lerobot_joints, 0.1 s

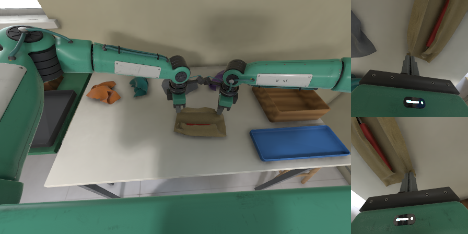R joints 95 47 -110 109 -92 73 -11, 543 -227 51, 0 1 -100, 95 -30 -1, 2. L joints 96 11 -109 92 96 -71 -8, 554 -37 64, 0 -1 -100, -100 -5 0, 2. Torso joints 570. Head -3 53. Camera 130 -5 572, 60 -3 -80, -5 -100 0
{"right_j1.pos": 95.1, "right_j2.pos": 47.4, "right_j3.pos": -110.2, "right_j4.pos": 109.4, "right_j5.pos": -92.0, "right_j6.pos": 72.6, "right_j7.pos": -11.0, "right_grip.pos": 2, "left_j1.pos": 96.4, "left_j2.pos": 11.2, "left_j3.pos": -109.1, "left_j4.pos": 92.5, "left_j5.pos": 95.6, "left_j6.pos": -71.1, "left_j7.pos": -8.0, "left_grip.pos": 2, "t1.pos": 569.7, "pan.pos": -2.8, "tilt.pos": 52.9}

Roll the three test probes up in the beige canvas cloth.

{"right_j1.pos": 97.2, "right_j2.pos": 48.0, "right_j3.pos": -111.5, "right_j4.pos": 110.8, "right_j5.pos": -91.2, "right_j6.pos": 73.4, "right_j7.pos": -20.5, "right_grip.pos": 0, "left_j1.pos": 97.4, "left_j2.pos": 11.4, "left_j3.pos": -109.1, "left_j4.pos": 93.4, "left_j5.pos": 96.2, "left_j6.pos": -72.2, "left_j7.pos": -13.1, "left_grip.pos": 3, "t1.pos": 567.0, "pan.pos": -2.8, "tilt.pos": 52.9}
